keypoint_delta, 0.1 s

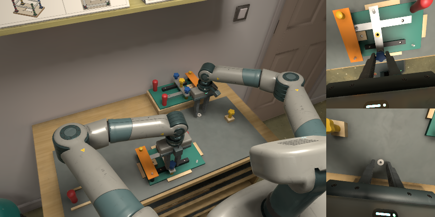R 221 969 915, 0 100 0, -91 0 -41, 37. L 63 923 566, 0 100 0, 91 0 41, 32. Base. Camera 1014, 2 72 69, 100 -3 0

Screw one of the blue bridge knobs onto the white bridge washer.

R500500500500500500500500500 L500501501497500479500500520 B500500500
